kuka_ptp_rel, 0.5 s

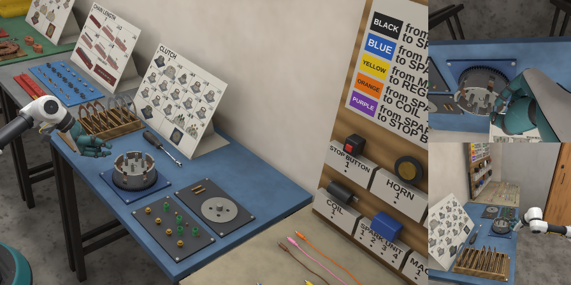R joints -2 31 109 0 -75 -120, 449 -496 982, 69 -70 -18, -3 22 -97, 3, tips 15 34 124, 16 60 125, 7 43 72, -10 41 62, -21 39 57. Torso joints 432. Base. Camera -190 -1542 1852, 61 56 -57, 71 -70 7

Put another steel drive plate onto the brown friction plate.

PTP_REL {A1 27.51, A2 -17.32, A3 -17.33, A4 -8.27, A5 -17.22, A6 8.33}
GRIP(2.7)
SET_index({index_x 0.2, index_y -1.1, index_z 0.0})
SET_middle({middle_x -0.5, middle_y 0.1, middle_z 1.3})
SET_ring({ring_x -0.4, ring_y 0.4, ring_z 2.3})
SET_little({little_x -0.4, little_y -0.1, little_z 1.0})
